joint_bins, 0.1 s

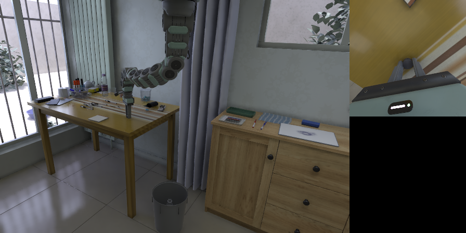R joints -6 8 -28 15 -49 -32 89, 494 349 762, 0 0 -100, 86 52 0, 31. Torso joints 347. Base. Camera -1047 -15 1333, 94 1 -34, 2 -100 4

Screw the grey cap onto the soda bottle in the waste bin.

128 128 128 128 128 128 128 1 128 128 128 128
